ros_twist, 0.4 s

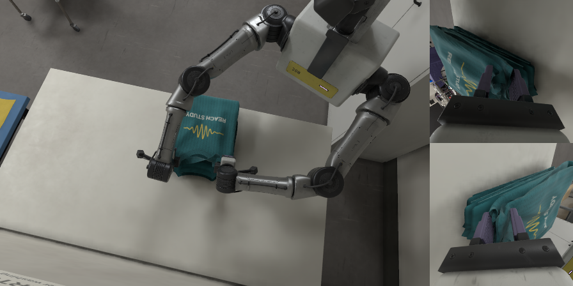R 615 -278 89, -52 -28 -81, -70 -40 59, 34. L 503 -78 88, -51 -29 -81, 71 39 -59, 34. Base. Camera 787 30 1138, -29 -18 -94, -60 80 3

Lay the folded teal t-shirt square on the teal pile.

right_twist: {linear: {x: 0.035, y: 0.019, z: 0.005}, angular: {x: 0.09, y: -0.18, z: 0.00}}
right_gripper: {position: 0.039}
left_twist: {linear: {x: 0.035, y: 0.020, z: 0.004}, angular: {x: 0.10, y: -0.18, z: 0.00}}
left_gripper: {position: 0.039}
cmd_vel: {linear: {x: 0.000, y: 0.000}, angular: {z: 0.000}}
